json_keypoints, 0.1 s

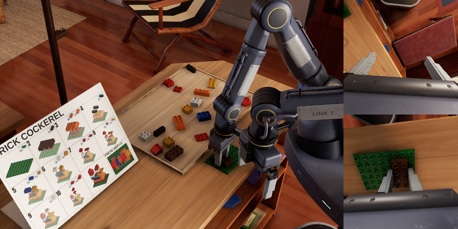R 362 -256 23, 0 0 -100, 87 50 0, 31. L 445 41 267, 0 0 -100, 0 100 0, 110. Base. Camera 929 653 1084, -30 -71 -64, -92 38 1
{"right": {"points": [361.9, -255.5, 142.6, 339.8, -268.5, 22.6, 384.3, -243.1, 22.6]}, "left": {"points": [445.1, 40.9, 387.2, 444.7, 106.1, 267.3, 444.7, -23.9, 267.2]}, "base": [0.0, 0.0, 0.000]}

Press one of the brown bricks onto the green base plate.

{"right": {"points": [361.4, -255.3, 142.6, 334.9, -270.4, 22.5, 388.5, -239.9, 22.7]}, "left": {"points": [444.3, 40.9, 388.2, 444.2, 105.9, 268.3, 444.2, -24.1, 268.2]}}
